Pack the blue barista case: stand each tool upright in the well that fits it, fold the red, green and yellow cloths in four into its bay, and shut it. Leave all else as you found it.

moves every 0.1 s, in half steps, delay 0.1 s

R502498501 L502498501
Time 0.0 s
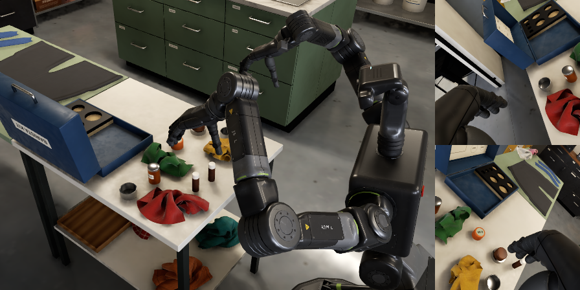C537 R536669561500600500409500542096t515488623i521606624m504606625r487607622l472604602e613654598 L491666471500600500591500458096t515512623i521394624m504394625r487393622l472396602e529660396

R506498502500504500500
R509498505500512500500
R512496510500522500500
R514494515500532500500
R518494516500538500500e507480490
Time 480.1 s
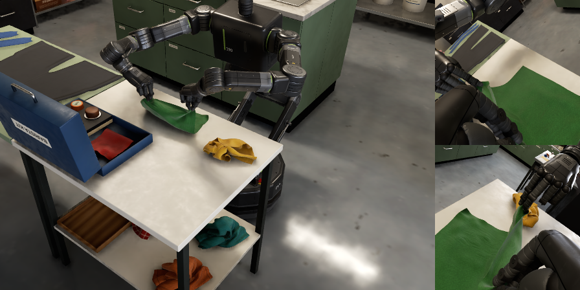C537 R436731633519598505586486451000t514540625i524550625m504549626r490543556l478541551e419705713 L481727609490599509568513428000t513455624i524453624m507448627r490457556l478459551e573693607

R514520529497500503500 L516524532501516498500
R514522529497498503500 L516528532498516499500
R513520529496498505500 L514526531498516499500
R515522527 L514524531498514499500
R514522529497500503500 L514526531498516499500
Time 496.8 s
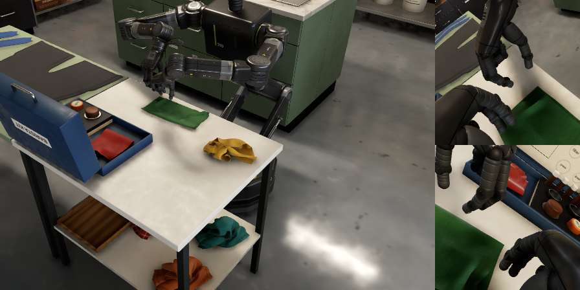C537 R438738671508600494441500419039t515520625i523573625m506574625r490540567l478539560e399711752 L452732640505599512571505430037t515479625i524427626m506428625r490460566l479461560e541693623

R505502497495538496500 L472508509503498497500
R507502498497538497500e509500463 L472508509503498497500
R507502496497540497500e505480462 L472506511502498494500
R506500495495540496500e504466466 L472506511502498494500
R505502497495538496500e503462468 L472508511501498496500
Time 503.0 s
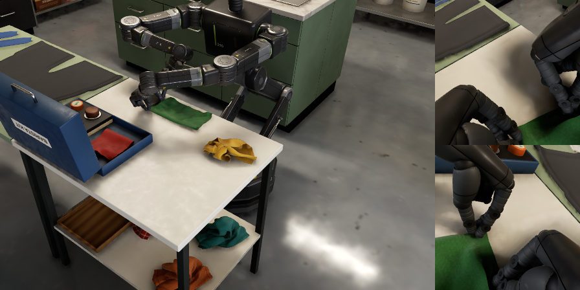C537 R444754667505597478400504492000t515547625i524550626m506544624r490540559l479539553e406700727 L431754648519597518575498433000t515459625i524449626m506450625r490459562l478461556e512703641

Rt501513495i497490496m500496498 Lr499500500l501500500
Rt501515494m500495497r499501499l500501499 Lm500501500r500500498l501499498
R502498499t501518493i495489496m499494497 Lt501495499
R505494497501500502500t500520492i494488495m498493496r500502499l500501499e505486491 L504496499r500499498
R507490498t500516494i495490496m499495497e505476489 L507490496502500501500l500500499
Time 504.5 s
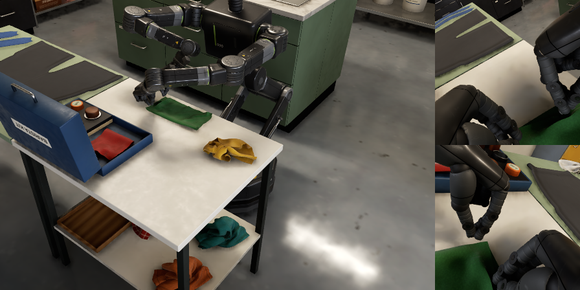C537 R448745664496597477400494492000t516548623i525552626m506545622r490542560l479540554e411685719 L435745645513596523574506434000t515457624i524449625m506450625r490459561l479460555e519699635

R504492499499500502500t498497500e508486494 L504492499
Rm500505503 L504498501499500502500
Rt499498500m499505503r500500499l500501499
R502496501r500500498
Rl500501498
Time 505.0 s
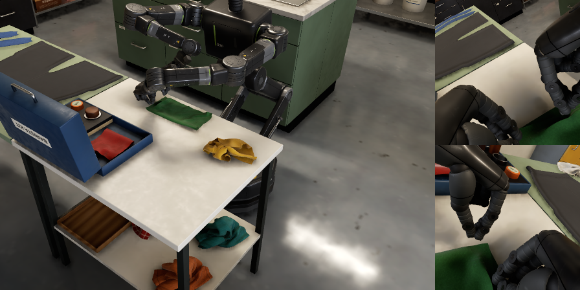C537 R449744664495597477401493492000t516548622i525552626m505545623r490541563l479540557e413682718 L435744645512596524574507434000t515457624i524449625m506450625r490459561l479460555e520699634

Ri500499500
Rr500500499
Rt499497500
L502498501
Rm499506503
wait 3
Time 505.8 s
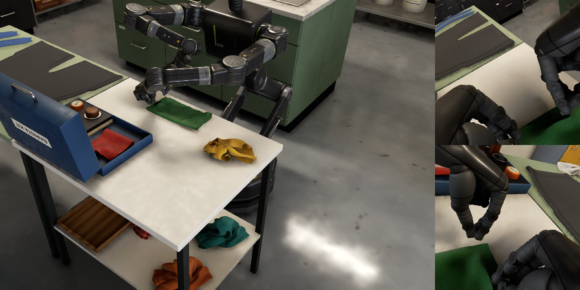C537 R449744664495597477401493492000t516547621i526551626m504547624r490541561l478540555e413681718 L435744645512596524574507434000t515457624i524449625m506450625r490459561l479460555e520699634

hold
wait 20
R499498502t499496501i500501500m500503501 L501498504500498500500t501497499i500501500m501500500
R499500504t499486502i501509502m500513502r500500502l501500501e501488502 L500498506t500507500i501493501m501492501r500500502l500500502
R496500505t499474502i502522502m499521502r500499504l500500502e501482504 L499500510499498498500t500518500i500483500m500485500
R496500505501500498500t500473501i500521501m500524500r500499505e500480506 L499500512499498498500t500521500i501481500m500481500r500500503
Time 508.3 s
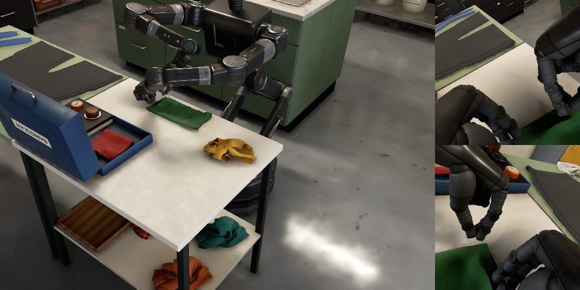C537 R448744664495597477401493492004t515538623i527557627m504557626r490541562l479540556e413681718 L435744645512596524575507434000t516461624i524445626m507445626r490459562l479460556e520699634

R496500507t500482500i500517499m501516499r500499503l500500502 L498502514498496499500t499515500i499485499m500485500l500500502
R496500507t500492500i498508498m502508499 L498500514r500500502
R496502507 L498502514500498500500
R496506507t500500501i498500499l500499501 L498506514500498500500t500501500r500501501l500500501
R494508505 L499508512r500501501
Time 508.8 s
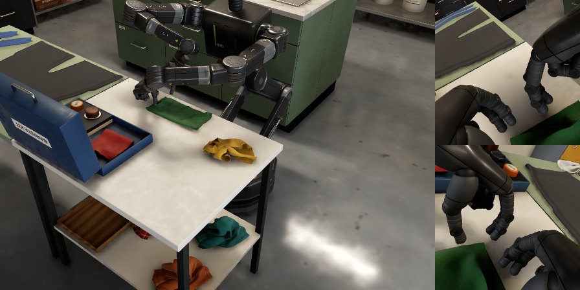C537 R447745666496597477400494492046t514516623i525577626m505577626r490540566l478540558e412678720 L434745648513596523577506436037t515479624i524427625m507427626r490459565l478460558e520699633

R494510505m501500500 L499510512l501501501
R496508505t501501501m501499500l501500501 L499510512
R498508506 L498510514
R499510504t500501500 L499510512
R499512504 L499512510
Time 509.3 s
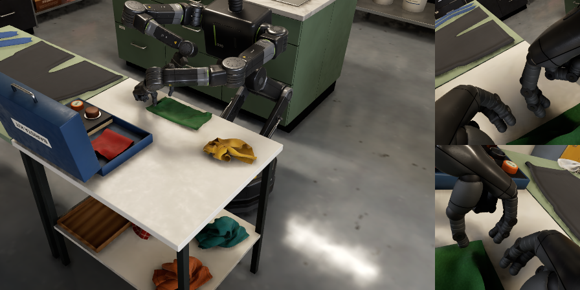C537 R445748667496597477400494492045t515517625i524577626m506576626r490540566l479539559e411680721 L433748651512596523577505436037t515479624i524427625m507427626r490460566l479461559e520701634

R499512502 L501512504
R499512502 L501510502
R502512501 L502510501
R502514501 L502512501
R502514501 L502512501
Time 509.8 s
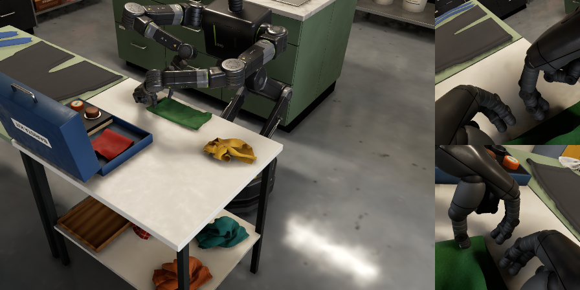C537 R445751667496597477400494493044t515517624i524577626m506576626r490540566l479539559e411682721 L433752652512596523577505436037t515479624i524427625m507427626r490460566l479461559e519703634

R502512501 L502512501
R502510501 L502508501
R502506501 L502506501
hold
R502504501500500500500
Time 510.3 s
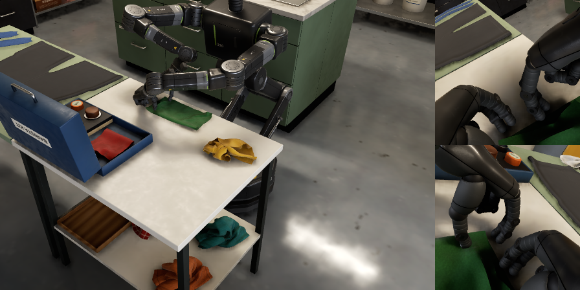C537 R445754667496597477400494492043t515518624i524577626m506576626r490540566l479539559e411684720 L432754652512597523577506436037t515479624i524427625m507427626r490460566l479461559e519705635

Rt500499500
hold
R499502502500500500500
hold
Rt500498501
R502502501500500500500 L503502503501500498500
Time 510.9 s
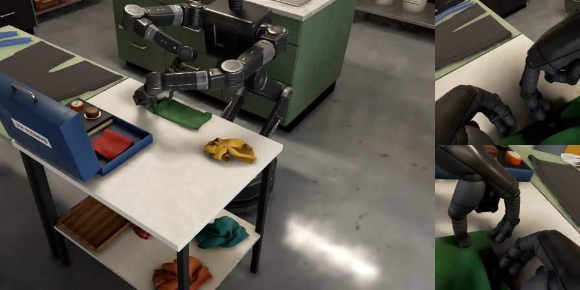C537 R445754667497597477400495492044t515518624i524577626m506576626r490540566l479539559e410685721 L432754652512597523577505436037t515479624i524427625m507427626r490460566l479461559e519705635

R502504501501500498500e502496499 L503504503499500498500
hold
R502504501501500498500
hold
Rt500497500
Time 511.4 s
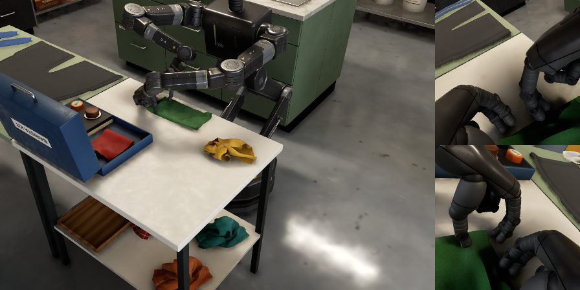C537 R445754667499597477400498492043t515518625i524577626m506576626r490540566l479539559e410684721 L433754652514597522577504436037t515479624i524427625m507427625r490460566l479461559e519704635

hold
Rt500502500i499496500m500497500 Lt500498500i500502500m500503500
R504504501t500504500i499494500m500495500 L504504499t500495500i500504500m500505500
R506504502t500505500i500494500m500495500 L507504498i500504500m500505500
R508504502i500494500m500495500 L507504496t500496500i500504500m500505500
R508504502t500504500i500494500m500495500 L507504496t500496500i500504500m500505500
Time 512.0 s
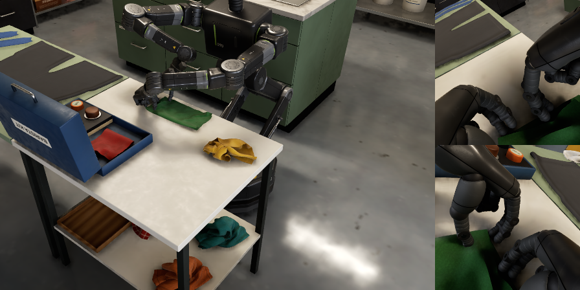C537 R446754667499597477400498492035t515521624i524570626m506571625r490540566l479539559e410684721 L433754652513597522577504436029t515475624i524431625m507432625r490460566l479461559e519704635

R508504500t500504500i500494500m500495500 L507504496i500504500m500505500
R508504500t500504500i500494500m500495500 L507504496t499496500i500504500m500505500
R508504502t500504500i500494500m500495500 L507504496t499496500i500504500m500505500
R508504502t500504500i500494500m500495500 L510504495t499496500i500504500m499505500
R508504502t500504500i500494500m500495500 L510504495t499496500i500504500m499506500
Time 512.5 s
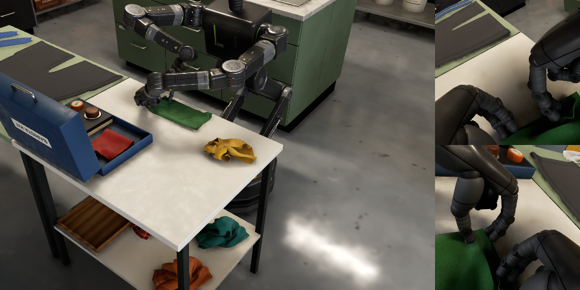C537 R447754667499597477400497492021t515527624i524561626m506564625r490540566l479539559e411684720 L434754651513597522577504436018t516471624i524437625m507438626r490460566l479461559e520705634

R510504501t500504500i500493500m500495500 L510504495t500496500i500505500m500505500
R510504501t500504500i500493499m500495500 L507504496t500496500i500505500m500505500
R510504501t500504500i500493499m500495500 L507504496t500495500i500505500m500505500
R510504503t500504500i500494499m500495500 L507504496t500495500i500505500m500505500
R510504503t499504500i499494499m500495500 L509504496t499495500i500505500m500505500
